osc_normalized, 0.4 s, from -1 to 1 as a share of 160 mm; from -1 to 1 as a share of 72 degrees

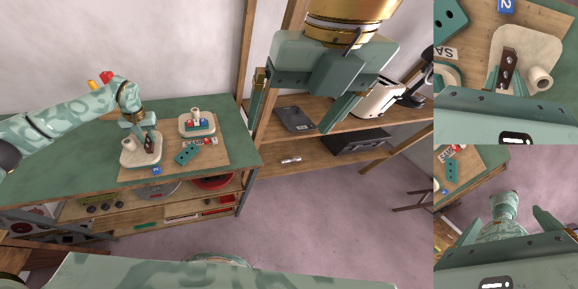R 333 -100 343, 0 0 -100, 0 -100 0, 110. L 504 307 73, -1 2 -100, -25 97 2, 29. Base. Camera 144 6 506, 64 5 -77, 7 -100 0

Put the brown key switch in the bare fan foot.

[0.000, 0.000, 0.000, 0.000, 0.000, 0.000, -1.00, 0.000, 0.012, -0.054, -0.012, -0.004, -0.005, 0.98, 0.000, 0.000, 0.000]
